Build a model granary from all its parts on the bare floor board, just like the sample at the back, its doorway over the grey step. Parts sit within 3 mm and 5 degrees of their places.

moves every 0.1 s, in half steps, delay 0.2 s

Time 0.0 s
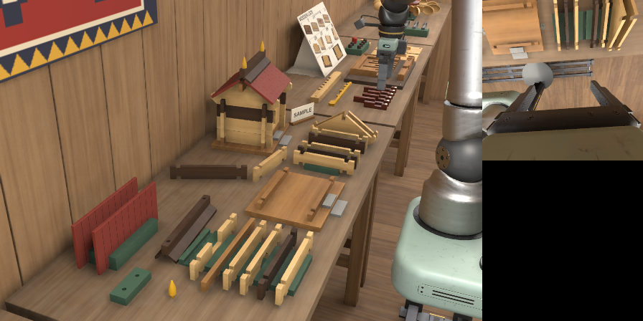C527 R604624618500600500539500592110e619536533

hold
R500506508
R498516520
R496532543
R493550569500500500460
R490564587500500500460
R491570593500502500460
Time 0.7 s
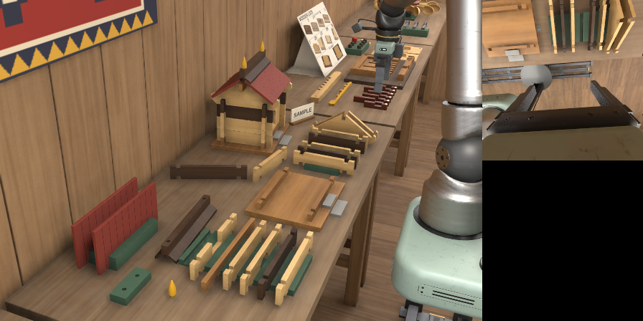C527 R604631627500600500539500592081e616539544

R490570595502502501460
R489572597502500501482
R490574595
R491578593
R491584585
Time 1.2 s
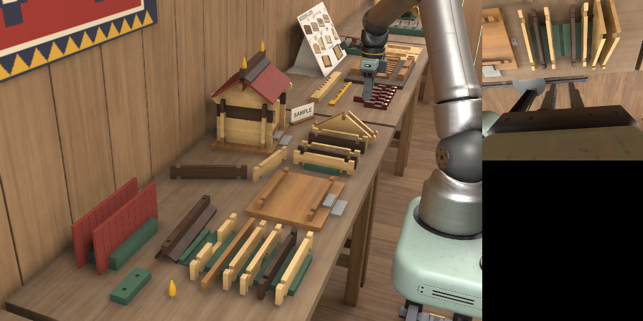C527 R601649651500600499539501592024e612551566

R491592576502502501500
R494594559
R496588538
R497568520
R498546508
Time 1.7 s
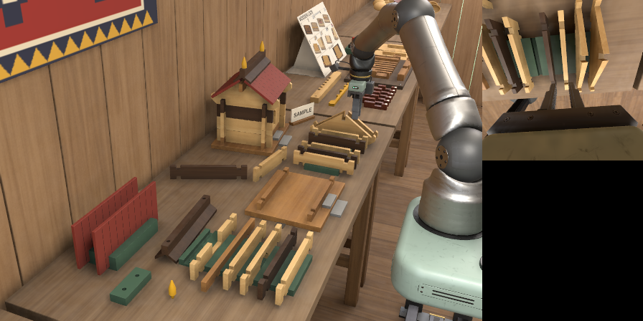C527 R599673670500600499540501592024e609573589

R499526502
R500512500
R500506500
hold
hold
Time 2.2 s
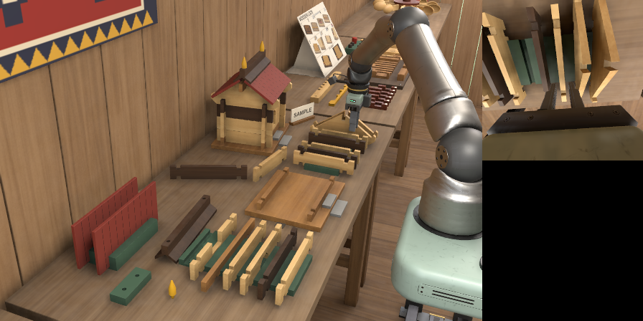C527 R599683672500600500540500592024e608580594

R500500500
R501512498
R501526498
R500540500
R500544500
R500536500
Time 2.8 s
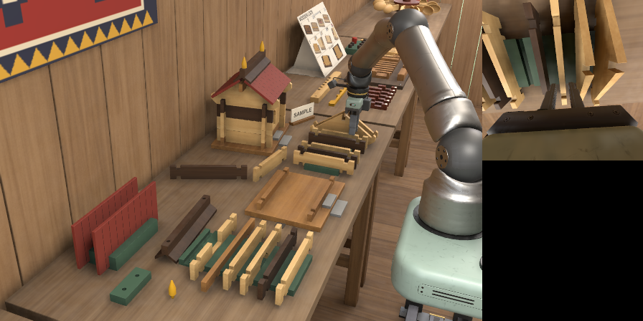C527 R599688672500600500540500592024e608582595

R500522500
hold
R500504500
R500500500500500500476
hold
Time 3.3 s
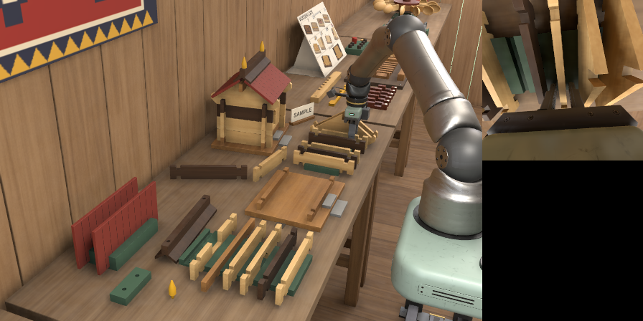C527 R599693672500600500540500592024e608585597

hold
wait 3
R500482500
R499460498
R491434481
R482416462
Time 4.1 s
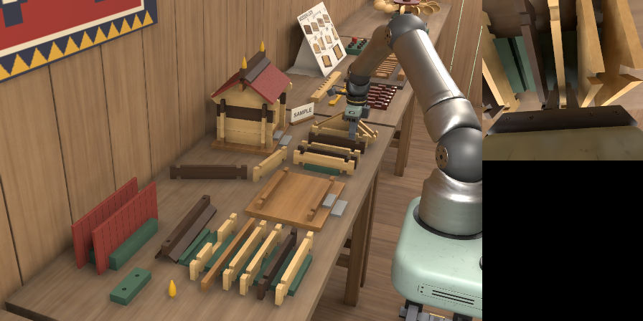C527 R599689672500600500540500592011e608583595

R467426433
R456454407
R447480392
R446494387
R448500388
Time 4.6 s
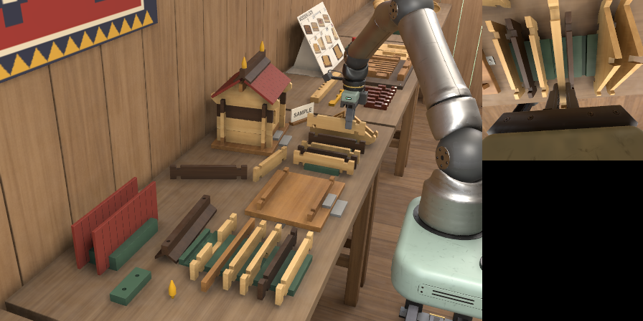C527 R589674651500600501540499592011e604563579

R446500387
R446498387
R446498387
R446500389
R446500387
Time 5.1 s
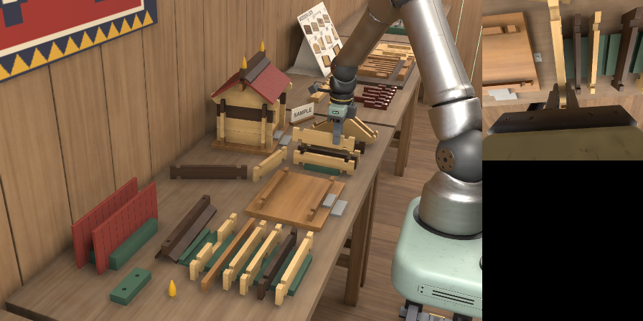C527 R574674620500600500540500592011e598550561

R446500387
R446500387
R446500387
R446500387
R446502387
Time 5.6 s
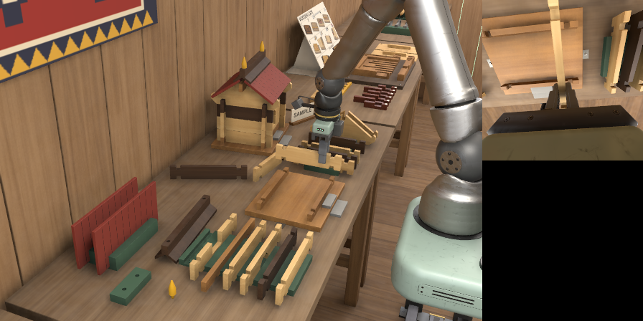C527 R560674589500600500540500592011e594544545

R448508390
R454520404
R463530425
R478532454
R491528481
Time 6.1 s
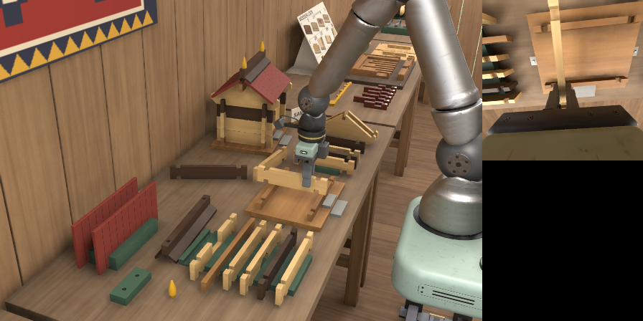C527 R547678561500600500540500592011e587543535

R497520495
R500510500
hold
R500500500
hold
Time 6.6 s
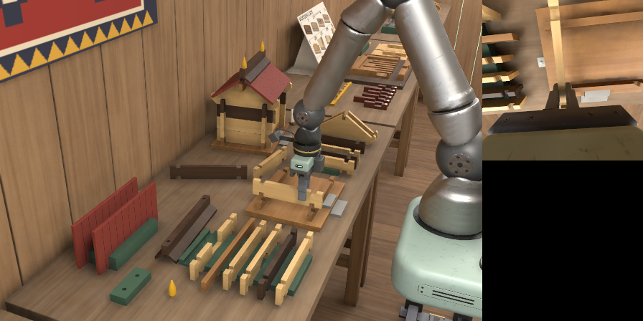C527 R545683559500600500540500592011e583545536

R500500500
R502502501
R502510501
R502520501
R500522500499498502500
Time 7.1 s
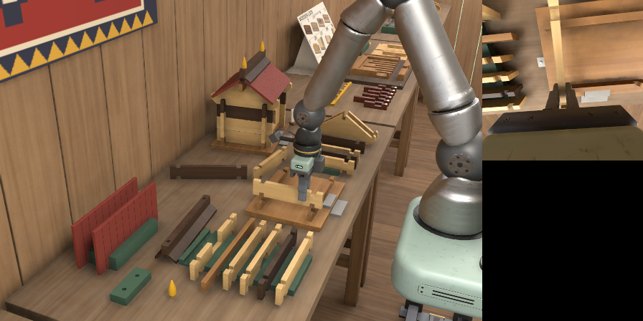C527 R546683559500600500540500592011e583545536

R500518500
R500516500500500500500
R500516500
R500516500
R500514500
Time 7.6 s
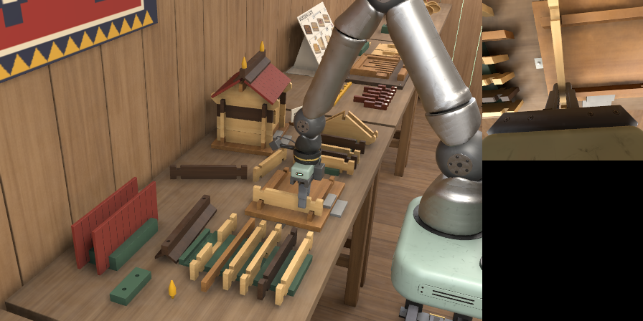C527 R546689559500600500540500592011e579549539

R500510500
hold
hold
R500500500
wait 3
R500500500500500500513
hold
hold
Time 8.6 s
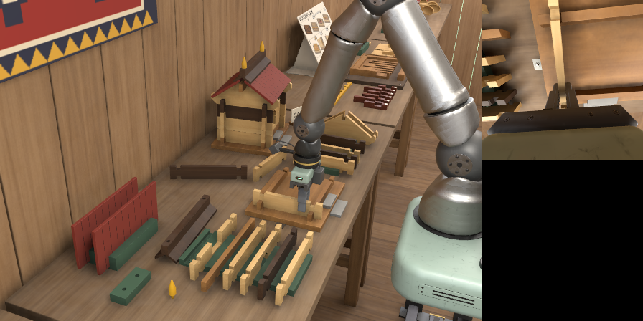C527 R546691559500600500540500592011e577550540

hold
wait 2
R500484500
R501466502
R505438512
R508420529
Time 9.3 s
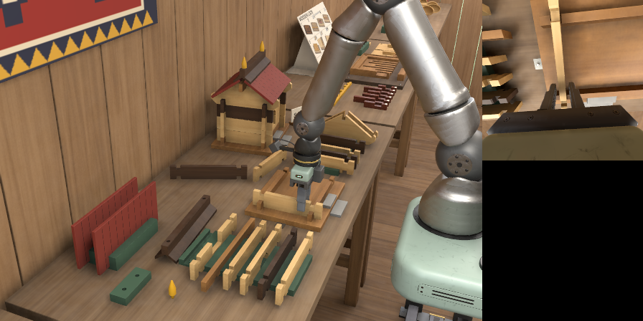C527 R546687559500600500540500592024e580548538

R521432564
R534462595
R538488610
R539504613
R538510615
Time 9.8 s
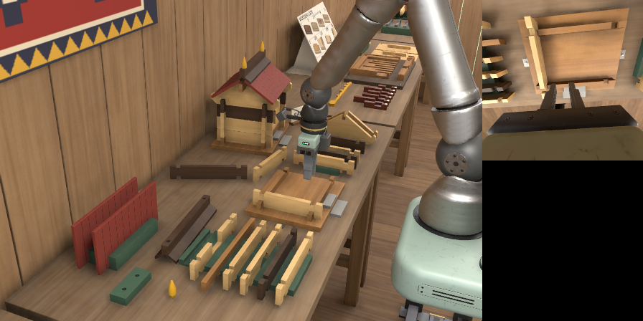C527 R551673575499600500540501592024e592542538

R540510615
R540510615
R541510613
R541510613
R539510613
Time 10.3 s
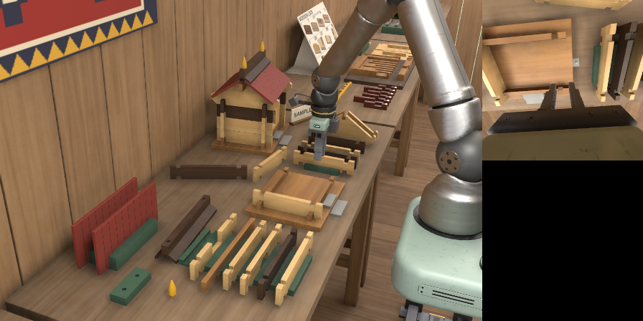C527 R562676607500600499540501592024e593548555

R538512615
R538512610
R535512599
R529512583
R520514555
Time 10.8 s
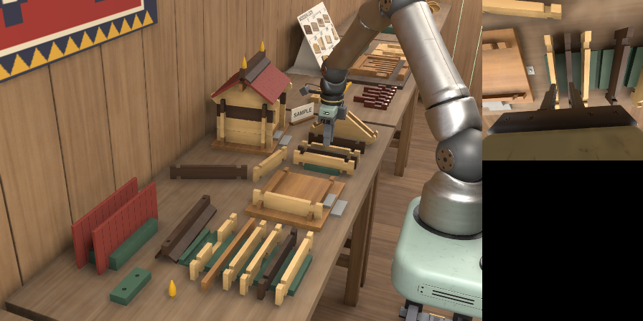C527 R574679640500600499540501592024e597562576

R510514530
R504512514
R501508504
hold
hold
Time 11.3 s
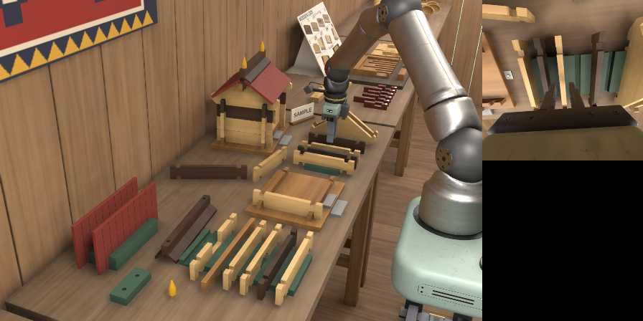C527 R577682649500600499540501592024e598568582

hold
R498514499
R499528498
R499540498
R501544498
R500536500
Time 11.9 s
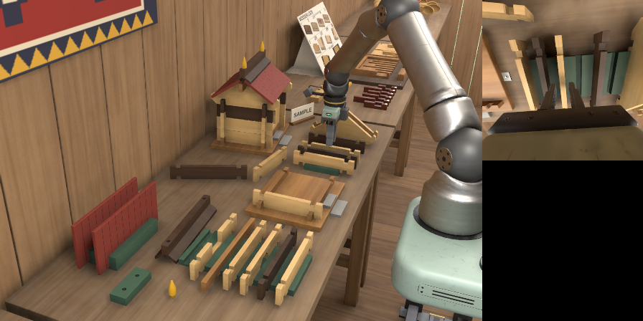C527 R576687649500600500540501592024e597570583

R500522500
R500510500
hold
hold
R500498500500500500476
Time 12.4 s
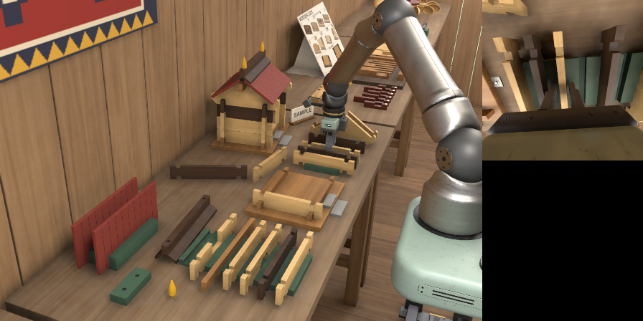C527 R576694649500600500540501592024e596573586

hold
R500500500
hold
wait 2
R500484500
R499466498
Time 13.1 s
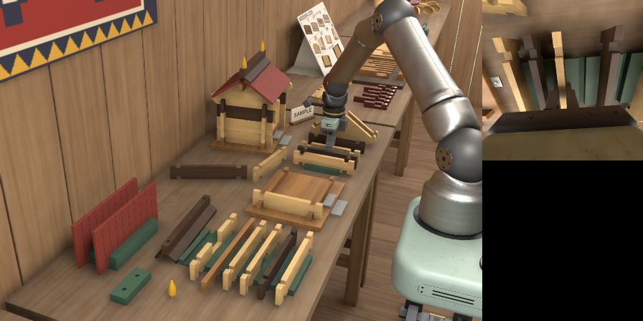C527 R576694649500600500540500592011e596573586

R494438486
R485422471
R470426444
R456450419
R448474402
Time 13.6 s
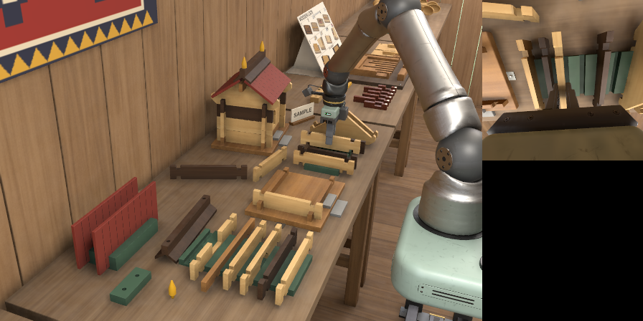C527 R574679644499600500540500592011e597562576

R446490398
R444502397
R447510400
R455520415500500500500
R466530436
